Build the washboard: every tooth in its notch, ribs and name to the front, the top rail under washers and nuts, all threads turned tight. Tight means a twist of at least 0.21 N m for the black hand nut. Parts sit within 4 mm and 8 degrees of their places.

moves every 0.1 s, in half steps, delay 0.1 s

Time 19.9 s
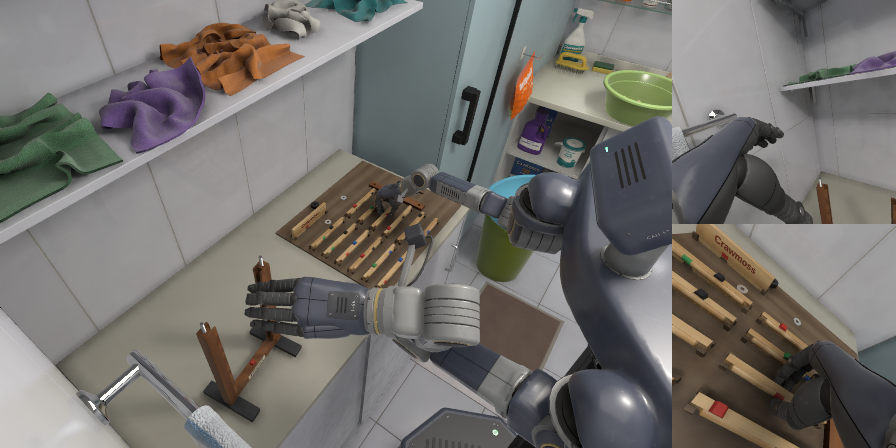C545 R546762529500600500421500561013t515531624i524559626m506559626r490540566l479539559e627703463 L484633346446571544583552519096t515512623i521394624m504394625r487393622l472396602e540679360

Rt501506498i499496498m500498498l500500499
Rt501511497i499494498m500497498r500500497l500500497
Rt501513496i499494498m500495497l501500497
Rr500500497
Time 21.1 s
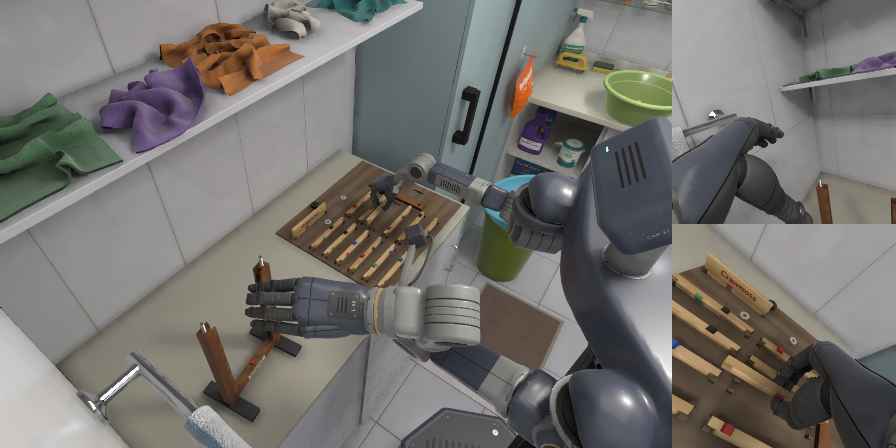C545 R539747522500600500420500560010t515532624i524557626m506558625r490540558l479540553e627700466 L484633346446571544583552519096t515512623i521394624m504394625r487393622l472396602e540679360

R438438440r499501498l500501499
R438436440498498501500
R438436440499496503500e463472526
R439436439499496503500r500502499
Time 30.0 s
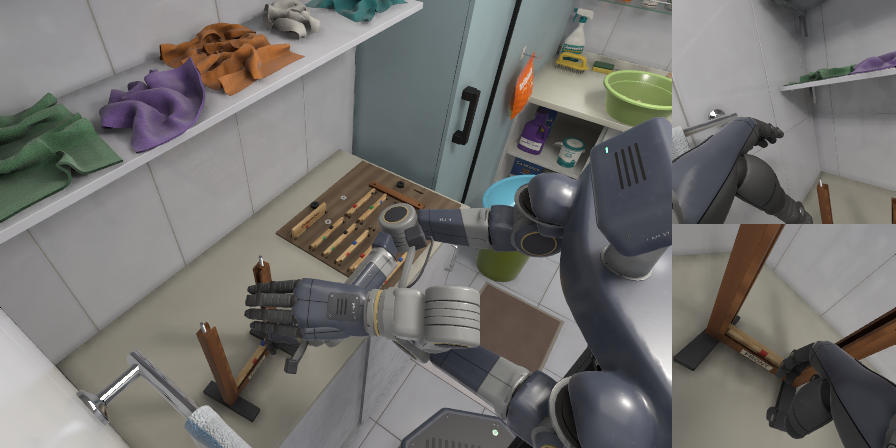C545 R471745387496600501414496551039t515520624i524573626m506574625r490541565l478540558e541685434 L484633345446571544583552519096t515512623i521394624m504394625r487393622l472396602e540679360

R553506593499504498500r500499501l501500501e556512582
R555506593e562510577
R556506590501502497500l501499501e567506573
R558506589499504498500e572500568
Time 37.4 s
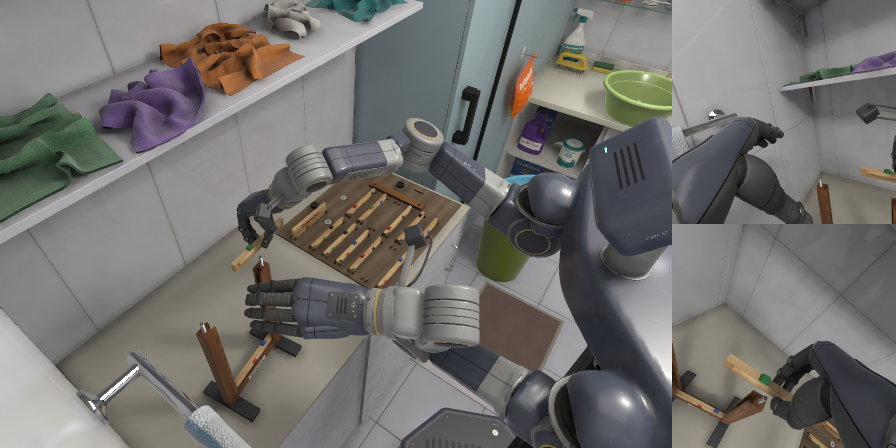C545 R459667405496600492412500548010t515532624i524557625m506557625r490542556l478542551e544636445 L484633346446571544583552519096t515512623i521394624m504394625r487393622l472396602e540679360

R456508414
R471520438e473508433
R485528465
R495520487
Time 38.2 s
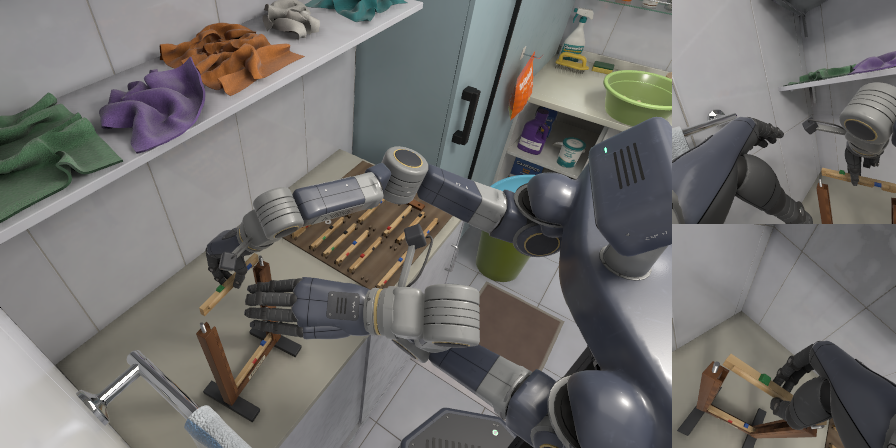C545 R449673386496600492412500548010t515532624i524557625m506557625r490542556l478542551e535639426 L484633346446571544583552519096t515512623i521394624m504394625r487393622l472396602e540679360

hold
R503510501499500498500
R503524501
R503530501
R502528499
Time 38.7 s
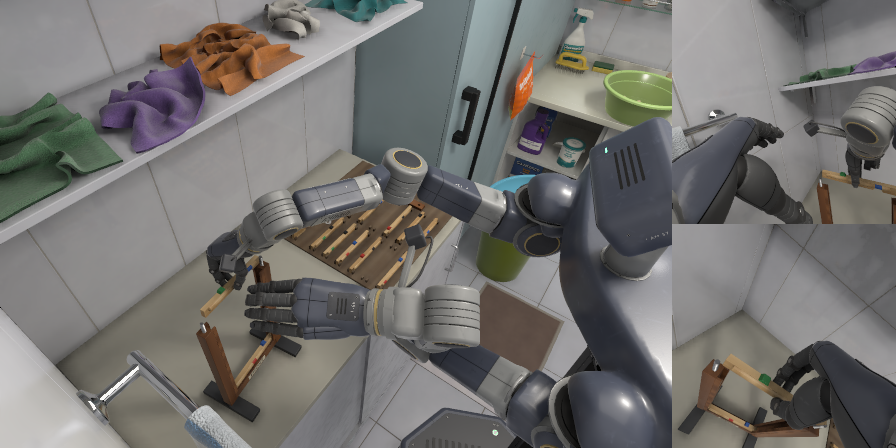C545 R449675386496600492412501547010t515532624i524557625m506557625r490542556l478542551e535640426 L484633345446571544583552519096t515512623i521394624m504394625r487393622l472396602e540679360

R502520499t500511496m500495498r500501500
R504516499
R504510501
R505506502
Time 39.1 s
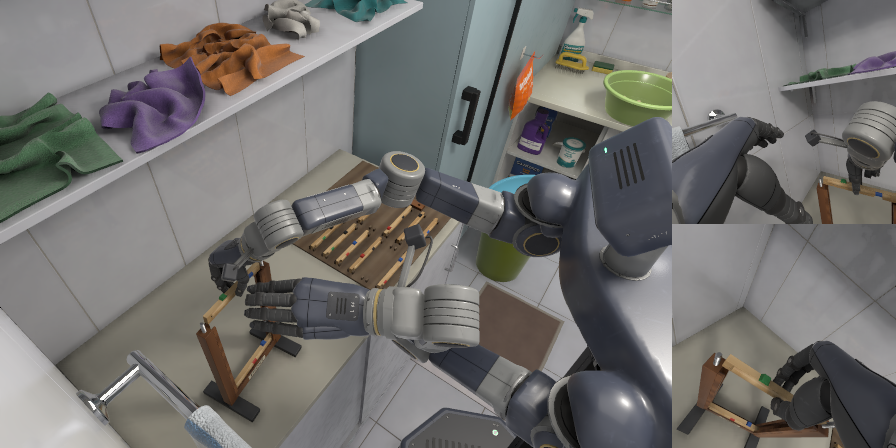C545 R449680386496600492412501548010t515532624i524557625m506557625r490543556l478542551e535643427 L484633345446571544583552519096t515512623i521394624m504394625r487393622l472396602e540679360

R503504503
R503500501
hold
hold
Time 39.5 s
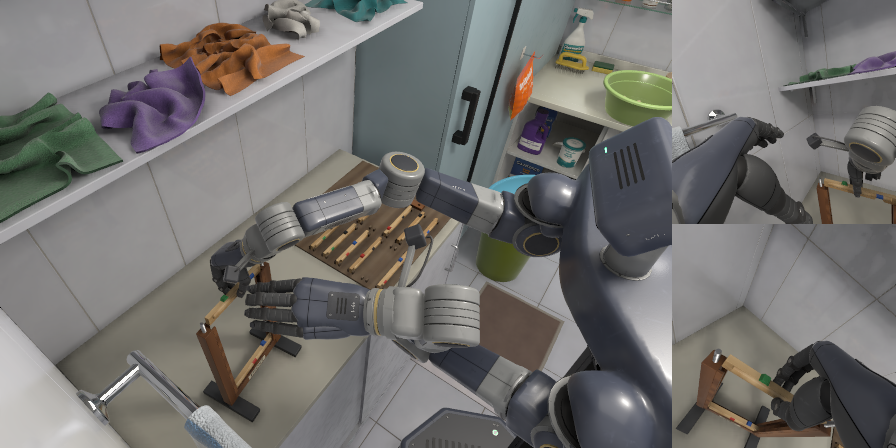C545 R449682386496600492412501547010t514532624i524557625m506557625r490543556l478542551e535643428 L484633345446571544583552519096t515512623i521394624m504394625r487393622l472396602e540679360

R503502497504502501500
R503506497510504503500
R503510497511504500500
R502512495509502497500
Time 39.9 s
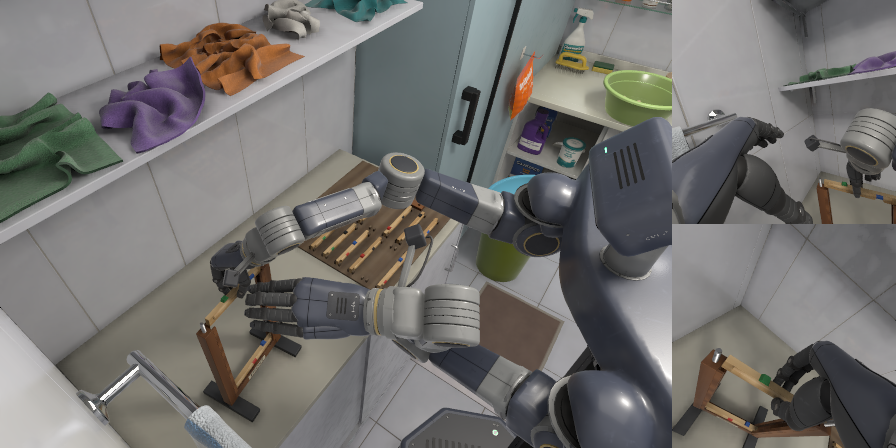C545 R449682386495600495413498549010t514532624i524557625m506557626r490543556l478542551e534643427 L484633345446571544583552519096t515512623i521394624m504394625r487393622l472396602e540679360

R501518496507500495500
R501528497506500498500e495508487
R502548499504500499500e496516495
R504564499e497530503
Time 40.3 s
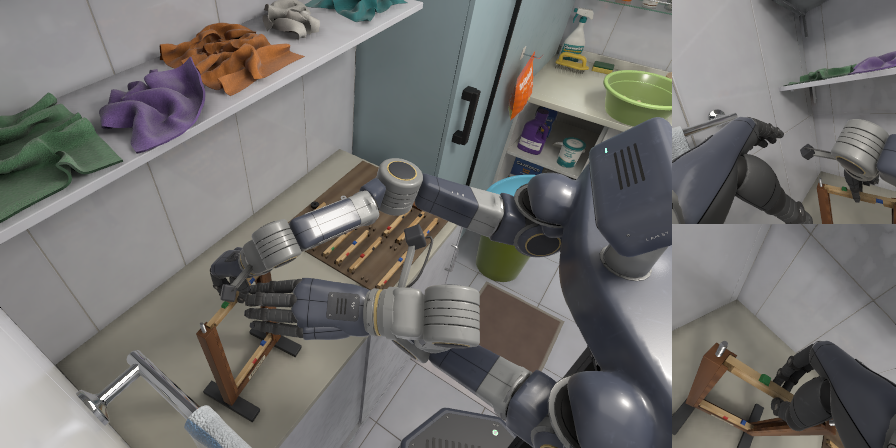C545 R449686386498600501413498550010t514532624i524557625m506557626r490543556l478542551e533644424 L484633345446571544583552519096t515512623i521394624m504394625r487393622l472396602e540679360

R503580501e495538504
R503590501
R504594499
R504594499
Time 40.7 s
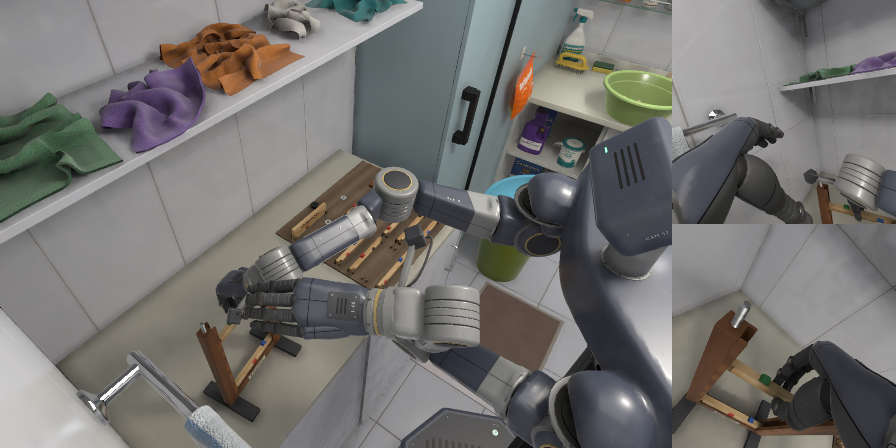C545 R449704386498600502413498550010t514532624i524557625m506557626r490543556l478542551e533652425 L484633345446571544583552519096t515512623i521394624m504394625r487393622l472396602e540679360

R502592499
R502592499t502511497m499494497e500544489
R502592499e501542485
R502590499e501546480
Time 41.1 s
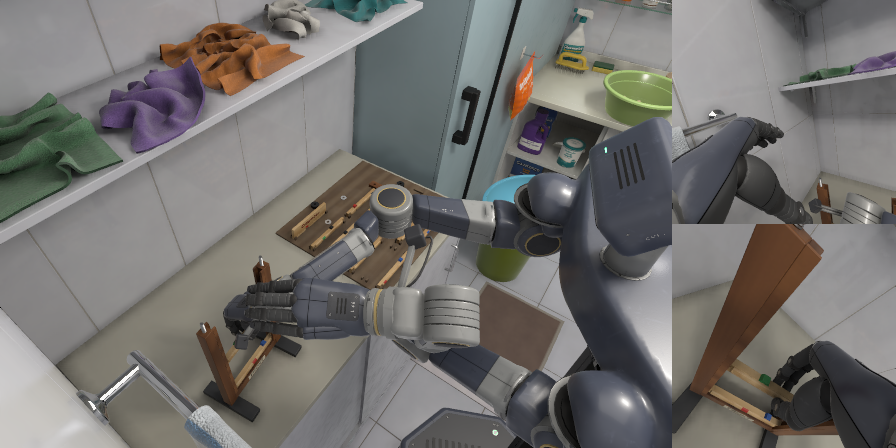C545 R449723386498600502413498549010t514532624i524557625m506558626r490543556l478542551e532663424 L484633345446571544583552519096t515512623i521394624m504394625r487393622l472396602e540679360

R504584499e503544480
R504572499
R503550501
R503530501
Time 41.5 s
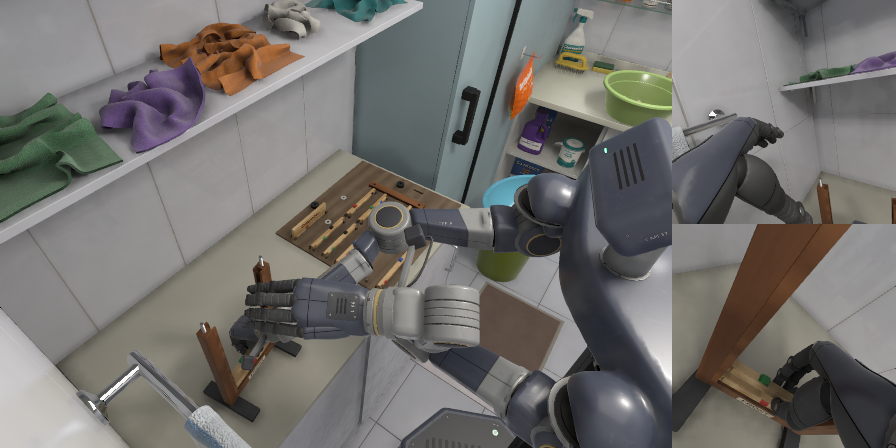C545 R449744386499600502413498549010t515532624i524557625m506557625r490543556l478542551e533672420 L484633345446571544583552519096t515512623i521394624m504394625r487393622l472396602e540679360

R504514499
hold
hold
R503498501t501506499i500497499m500497499
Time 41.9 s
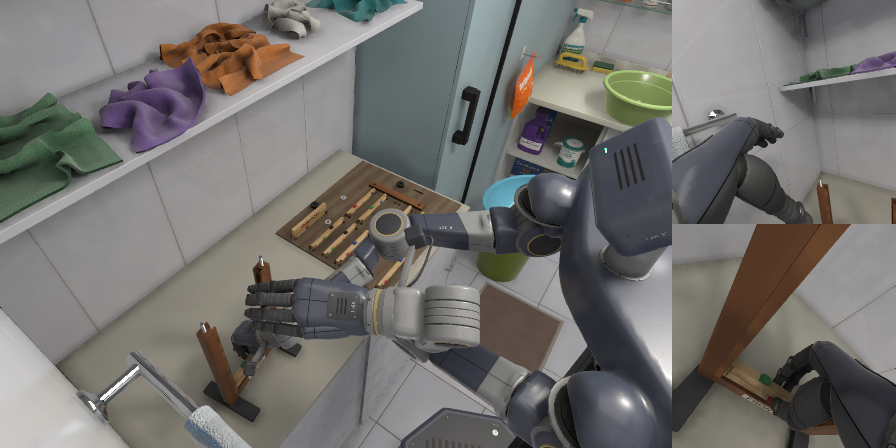C545 R449749386498600502413498549010t515532624i524557625m506557625r490543556l478542551e533675418 L484633345446571544583552519096t515512623i521394624m504394625r487393622l472396602e540679360

R502496499t500499500i500499500m500499500
R502496499t500499500i500502500m500502500
R502492499t500498500i500503500m500503500
R504472501t500497500i500504500m500504500
R506454500t500492500i500510500m500510500r500499502l500499501
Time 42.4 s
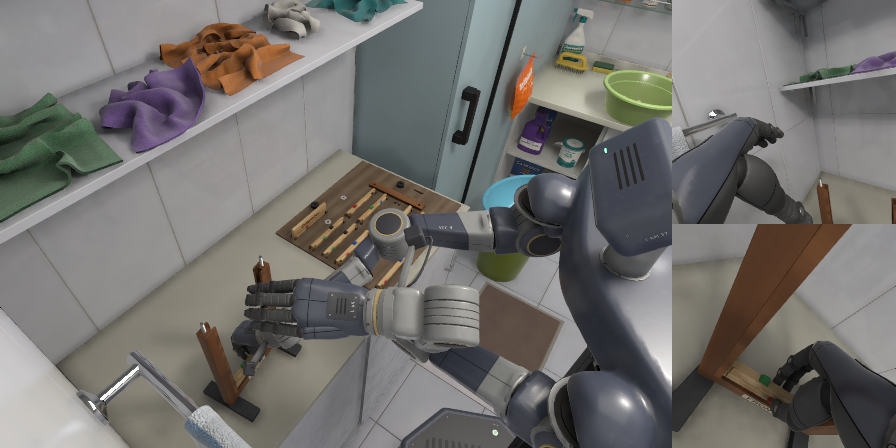C545 R449748386498600502413498549014t514530624i524559625m506559625r490543556l478542551e533674418 L484633345446571544583552519096t515512623i521394624m504394625r487393622l472396602e540679360

R523458492t500490500i500513500m500513500r500498504l501498505
R543474482t501493500r500499503l500499503e503480525
R566486478r500499506l501498505e505486530
R582494479l500499504e506488534
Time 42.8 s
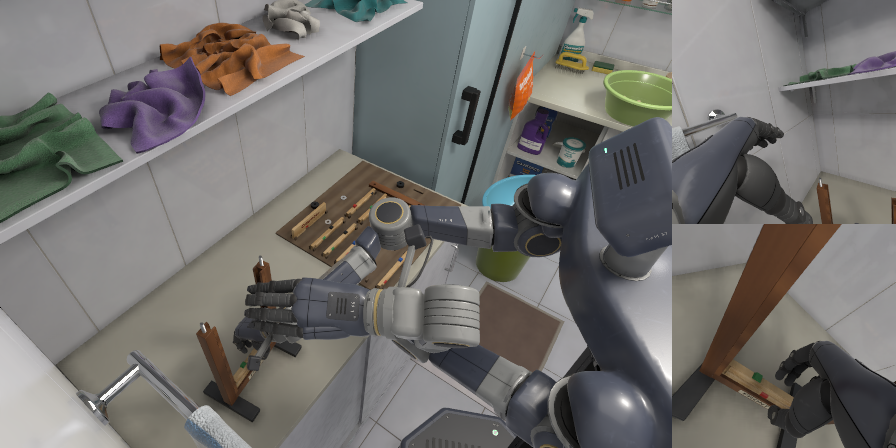C545 R453740384498600502413497549036t514521624i524571625m506572626r490541560l478540554e533670424 L484633345446571544583552519096t515512623i521394624m504394625r487393622l472396602e540679360

R580500505r500499505e513496548
R572504540r500500502l500500502e521500563
R564508570499502498500r500500502e533502579
R556512588499504498500r500500501l501500501e542500585
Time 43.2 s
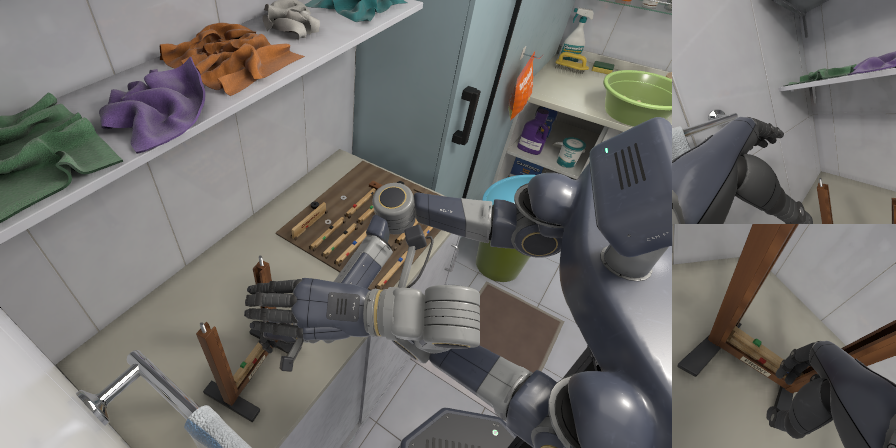C545 R468740384498600502413497549038t515520624i524573625m506573626r490540565l478539558e536668435 L484633345446571544583552519096t515512623i521394624m504394625r487393622l472396602e540678360

R551512594499504498500e547496583
R550510595499504498500e552496577
R546510596e560496576
R539510601500504500500e561494567
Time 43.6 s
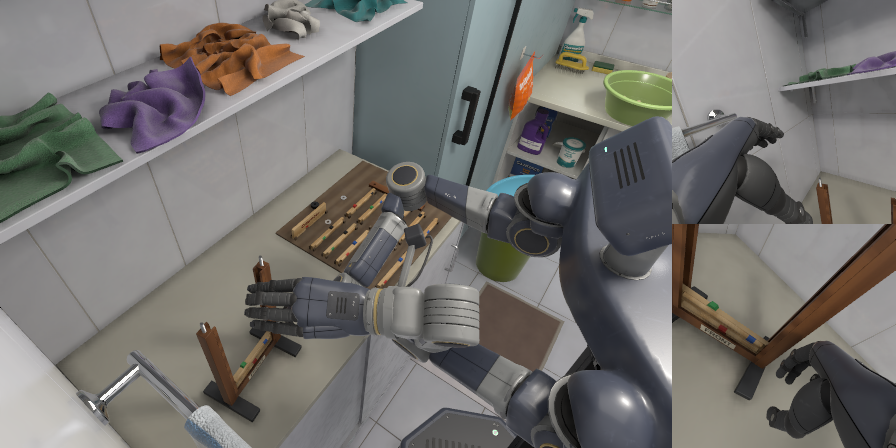C545 R480742403498600501414498552038t515520624i524573625m506573626r490540566l479539559e547668454 L484633346446571544583552519096t515512623i521394624m504394625r487393622l472396602e540679360

R531508603500504500500e562490560
R523508604499504498500e565490555
R517508605e561492546
R513506606500504500500e559488540
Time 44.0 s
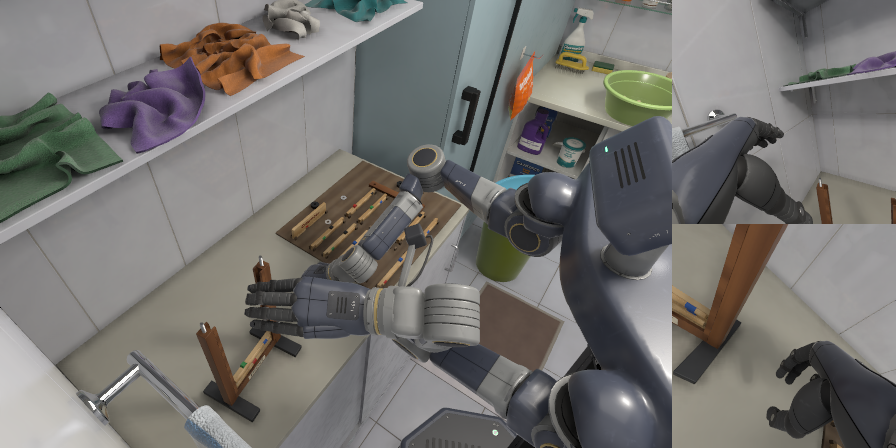C545 R488745429499600501416499554038t515520624i524573625m506573626r490540566l479539559e561666468 L484633346446571544583552519096t515512623i521394624m504394625r487393622l472396602e540679360

R513506606500504500500e555486533
R511506607500504500500e550490526
R511504605500504500500e546492521
R512504604e540492517
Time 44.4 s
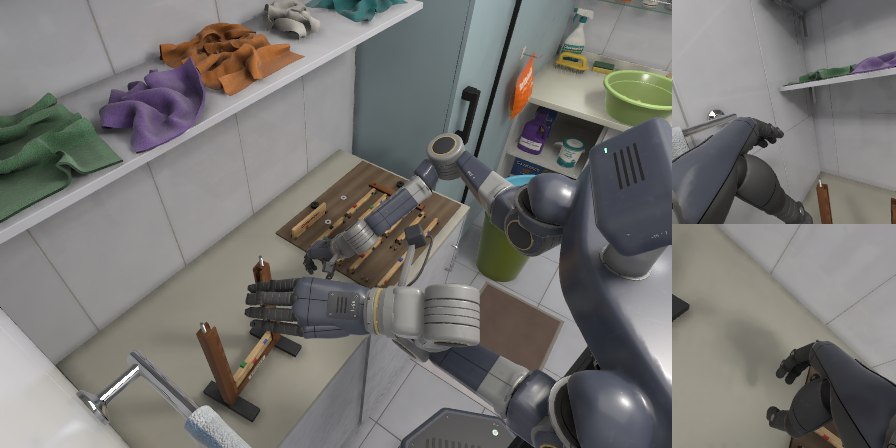C545 R491747453499600500418499557038t515520624i524573625m506573626r490540566l479539559e574663476 L484633346446571544583552519096t515512623i521394624m504394625r487393622l472396602e540679360

R512506604500504500500e537496514
R511506607e529494511
R511506607500504500500
R512504604502504499500
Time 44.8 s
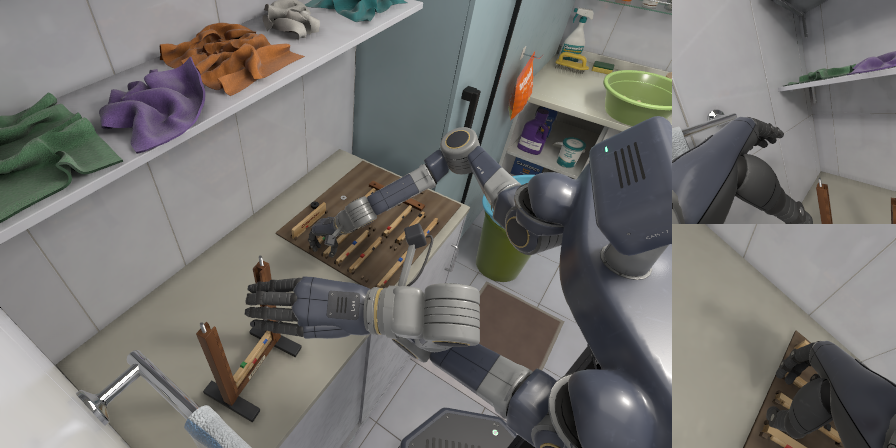C545 R493748473500600500419500559038t515520624i524573625m506573626r490540566l479539559e583661479 L484633346446571544583552519096t515512623i521394624m504394625r487393622l472396602e540679360

R511504600500504500500e510506503
R512506596500504500500e504508501
R510512573e499514498
R506518547
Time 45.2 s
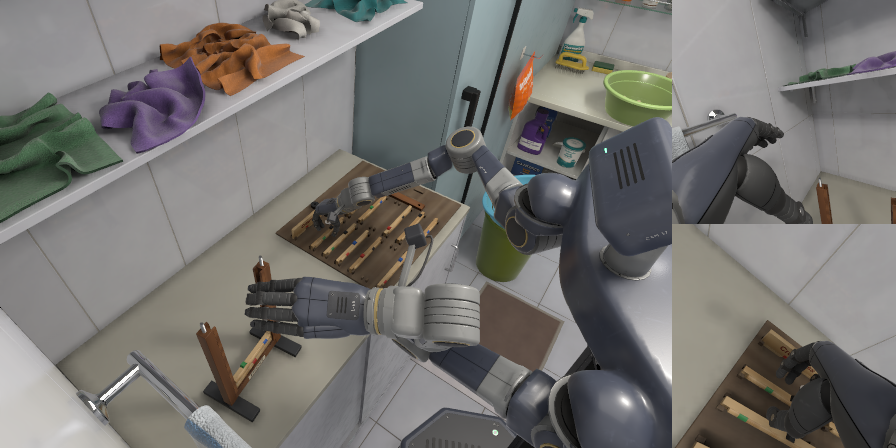C545 R495750500500600500421500561038t515520624i524573625m506573626r490540566l479539559e586662480 L484633346446571544583552519096t515512623i521394624m504394625r487393622l472396602e540679360

R503512520
R501502504
hold
hold
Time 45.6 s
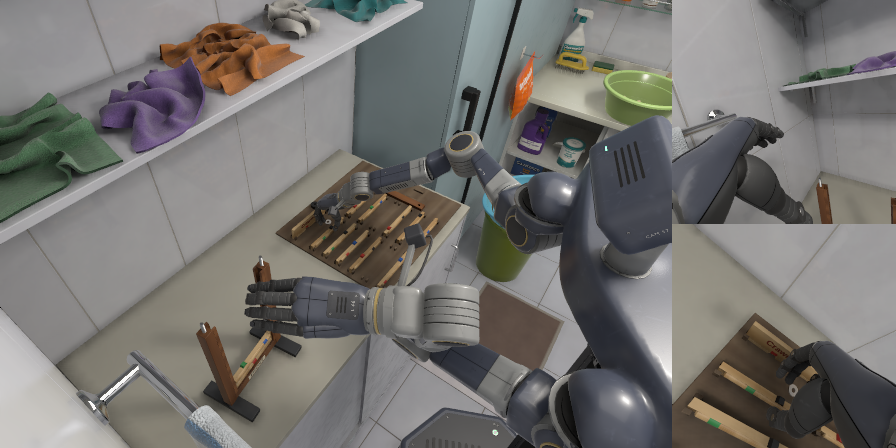C545 R496753506500600500421500561038t515520624i524573625m506573626r490540566l479539559e586665480 L484633346446571544583552519096t515512623i521394624m504394625r487393622l472396602e540679360

R501512496t500504500i500495500m500494500
R501526496
R501530496t500504500i500495500m500494500
R501526497t500504500i500495500m500494500
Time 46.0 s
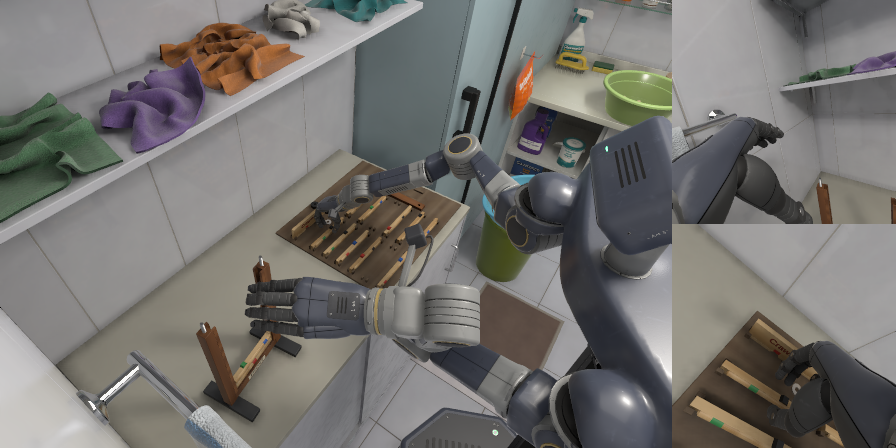C545 R496755506500600500421500561034t515522624i524571625m506570626r490540566l479539559e585667479 L484633346446571544583552519096t515512623i521394624m504394625r487393622l472396602e540679360

R501520497i500495500m500494500
R501514497t500504500i500495500m500494500
Rt500504500i500495500m500494500
Rt500504500i500495500m500494500
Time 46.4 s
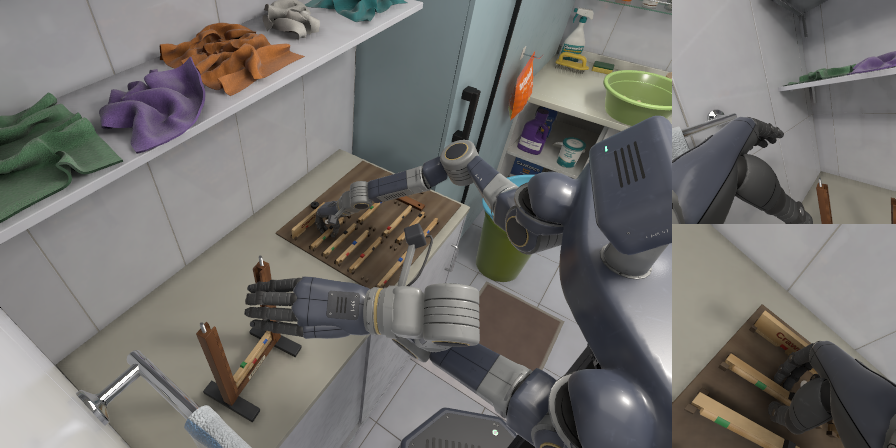C545 R496761506500600500421500561022t515526624i524564625m506563626r490540566l479539559e584671479 L484633346446571544583552519096t515512623i521394624m504394625r487393622l472396602e540679360

Rt500504500i499495500m500494499
Rt500504500i499494500m500499499
Rt500504500i500494500
Rt500501500i500499500m500497499
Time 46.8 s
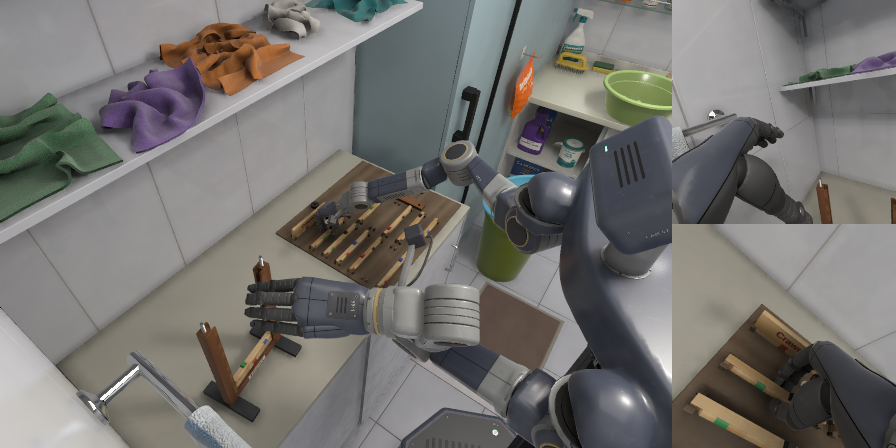C545 R495761506500600500421500561012t515531624i524558626m506558626r490540566l479539559e584671479 L484633346446571544583552519096t515512623i521394624m504394625r487393622l472396602e540679360

Rt500506498i499497498m500495498r500500499l500500499
Rt500510497i498495497m500493498r500500497l500500497
Rt501511496i499494497m500493497
Rr500500497
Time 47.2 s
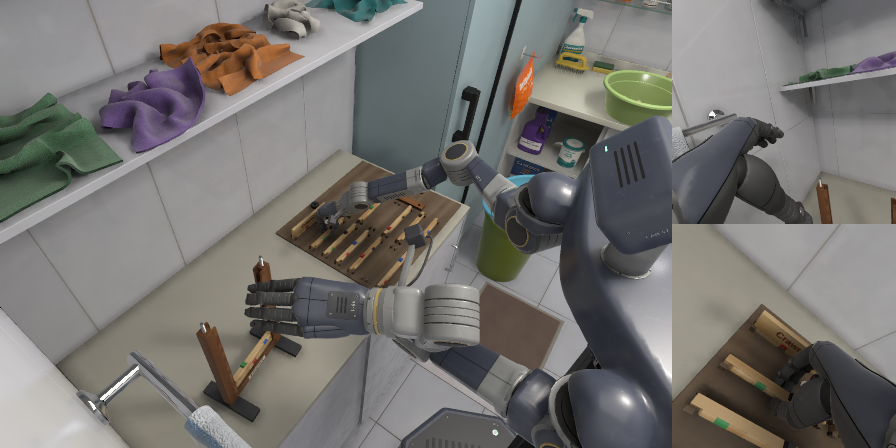C545 R495762506500600500421500561011t515532624i524557625m506557625r490540565l479539558e584671479 L484633346446571544583552519096t515512623i521394624m504394625r487393622l472396602e540679360

Rr500500497l501501498
Rt501510497l501501498
Rr500500497l501501498
R502492495r500500497l500500498
R502472493e501482504
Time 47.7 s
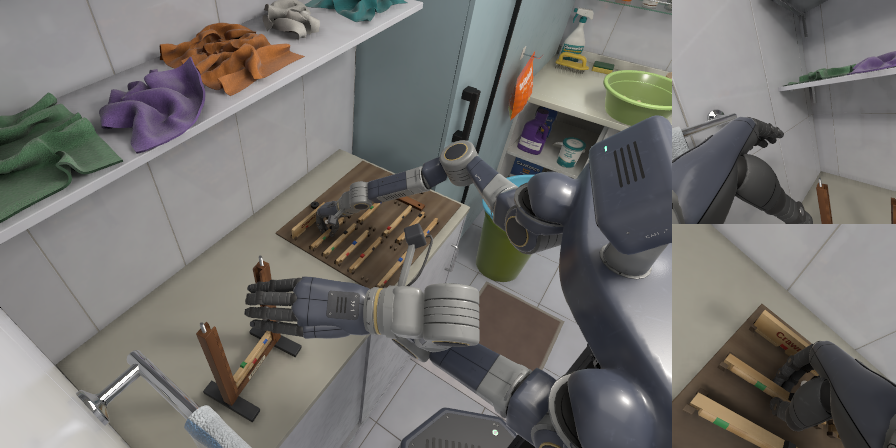C545 R495762506500600500421500561010t516532624i524557625m507557625r490540560l479540554e584671479 L484633346446571544583552519096t515512623i521394624m504394625r487393622l472396602e540679360

R500450487r500501497l500500498e507462506
R495428470500498500500e509452507
R489416453498496501500e507448506
R485414442498496501500r499501499l500501499e501448504
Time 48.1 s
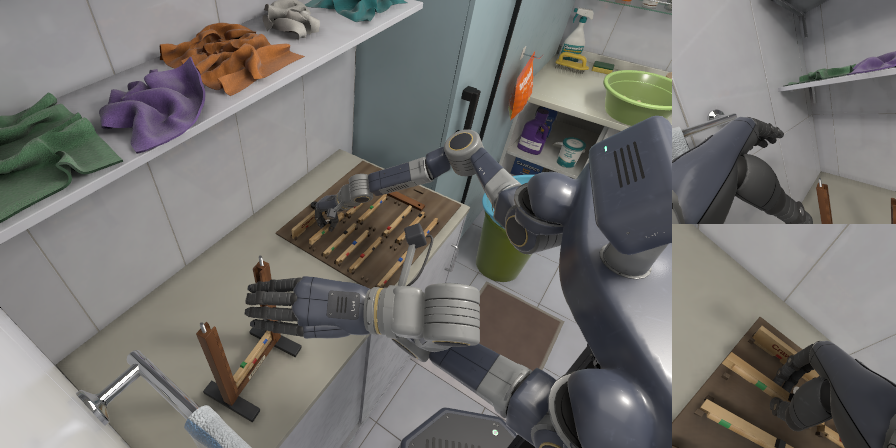C545 R494750502500600500420500560010t516532624i524557625m507557625r491541557l479540552e586664480 L484633346446571544583552519096t515512623i521394624m504394625r487393622l472396602e540678360

R482416434498496501500e497446499
R482416432498496501500e494446496
R481418430496496501500e493452494
R481418430496496501500e488456491
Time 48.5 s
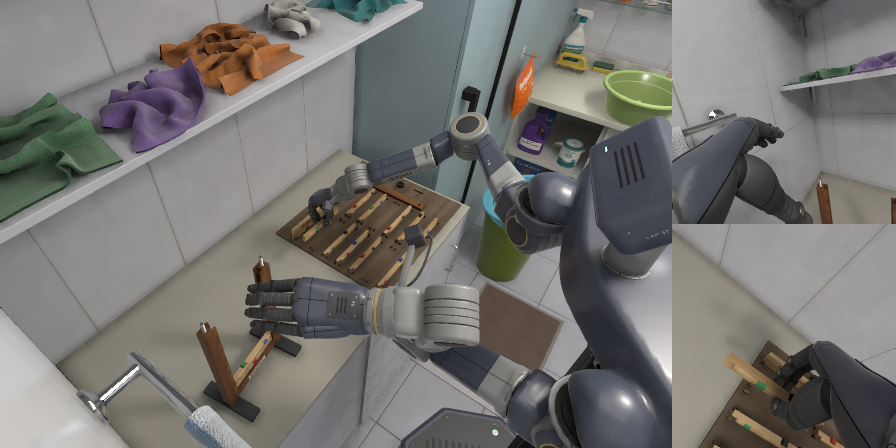C545 R490732488499600499419500558010t516532624i524557625m507557625r490542556l478541551e586651480 L484633346446571544583552519096t515512623i521394624m504394625r487393622l472396602e540679360

R481418430498496501500
R481418430498496501500e492484495
R481418430498496501500e491510499
R483420430498496501500e484512497
